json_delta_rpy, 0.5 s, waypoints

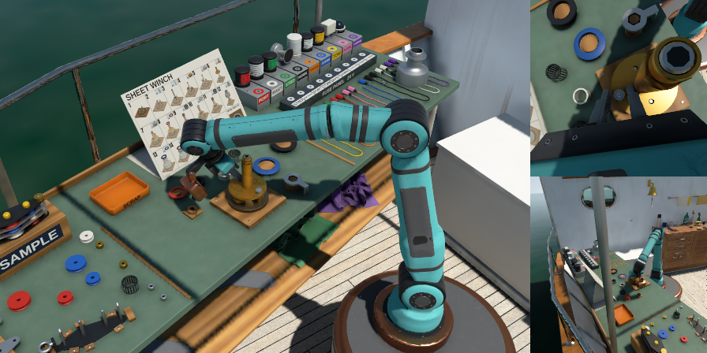R 531 383 90, 1 -53 -85, -100 -2 0, 28. Base. Camera -597 1037 1168, 64 -43 -64, -56 -83 0

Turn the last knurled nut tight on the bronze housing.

{"arm": {"position": {"x": 0.4, "y": -0.3, "z": -1.0}, "rotation": {"roll": 0.3, "pitch": -0.1, "yaw": -7.2}, "grip": 0.00}, "base": {"forward": 0.0, "left": -0.1, "turn_left": 0.0}}
